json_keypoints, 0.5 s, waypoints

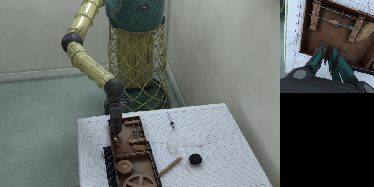R 968 -266 63, 0 0 -100, 100 1 0, 18. Camera 2180 -366 1211, -78 14 -62, 17 99 1
{"arm": {"points": [968.2, -265.7, 182.6, 948.8, -266.2, 62.6, 987.2, -265.6, 62.5]}}

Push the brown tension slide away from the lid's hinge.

{"arm": {"points": [968.7, -266.3, 178.5, 958.3, -266.7, 58.5, 978.7, -266.2, 58.5]}}
